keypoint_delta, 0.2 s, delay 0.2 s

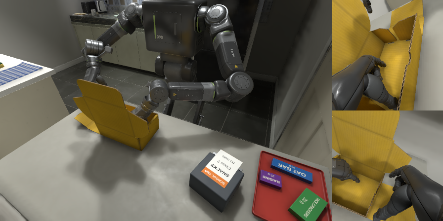R -288 407 614, 33 93 -17, -45 0 -90, 70, tips 16 -11 123, 15 103 124, 6 44 74, -10 40 66, -21 39 60. L -144 524 532, -1 100 -1, 97 1 24, 71, tips 15 13 123, 15 -103 124, 6 -43 74, -10 -40 66, -21 -39 60. Base. Camera 537, -2 62 79, 100 3 0

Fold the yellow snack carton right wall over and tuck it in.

R482494513503500506499501497t499499500i500502499m500500500l501500499 L501513501489498498519501505t502484504i502512503m500500500r500500500l500501500 B500500500
